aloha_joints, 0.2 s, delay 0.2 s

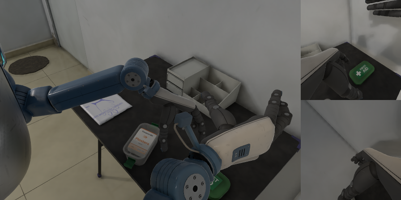R joints -22 20 -4 137 -23 -27 119, 603 -231 1084, 78 62 -9, 62 -77 12, 136, tips 21 -15 175, 30 148 177, 6 149 178, -18 150 173, -40 147 146. L joints 11 12 -37 112 27 -68 32, 564 -109 839, -20 -45 -87, -93 35 3, 81, tips 21 3 177, 21 -136 178, 9 -62 105, -14 -57 94, -31 -55 84. Torso joints 465. Camera 153 -425 1454, 49 58 -65, 76 -64 0
[0.191, 0.214, -0.639, 1.947, 0.475, -1.193, 0.554, 0.59, 0.021, 0.003, 0.177, 0.021, -0.136, 0.178, 0.009, -0.062, 0.105, -0.014, -0.057, 0.094, -0.031, -0.055, 0.084, -0.385, 0.355, -0.078, 2.399, -0.397, -0.478, 2.073, 1.00, 0.021, -0.015, 0.175, 0.030, 0.148, 0.177, 0.006, 0.149, 0.178, -0.018, 0.150, 0.173, -0.040, 0.147, 0.146, 0.465]

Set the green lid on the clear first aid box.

[0.207, 0.092, -0.849, 1.829, -0.042, -1.168, 1.048, 0.59, 0.021, 0.004, 0.177, 0.021, -0.136, 0.178, 0.009, -0.062, 0.104, -0.014, -0.057, 0.093, -0.030, -0.055, 0.084, -0.385, 0.356, -0.078, 2.401, -0.396, -0.480, 2.073, 1.00, 0.021, -0.015, 0.175, 0.030, 0.148, 0.177, 0.006, 0.149, 0.178, -0.018, 0.150, 0.173, -0.040, 0.147, 0.146, 0.464]
